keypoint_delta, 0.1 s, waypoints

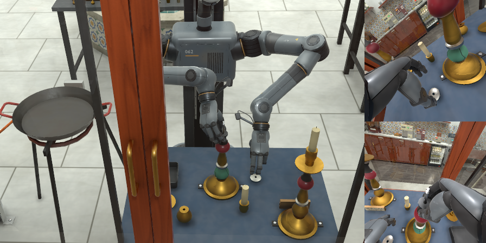R 116 1052 1256, 44 88 -17, -36 0 -93, 18, tips 17 28 123, 25 62 125, 6 62 125, -13 41 59. L 245 1223 1292, -7 100 -1, 1 2 100, 72, tips 17 -2 124, 28 -90 125, 6 -91 125, -13 -40 67. Base. Camera 1314, -2 61 79, 100 3 0

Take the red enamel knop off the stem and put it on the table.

R501480499493500488503500516t502516495i499493498m500491497r500501499 L490480500499500505501500495t500500500i500500500m500500500r500500500 B500500501
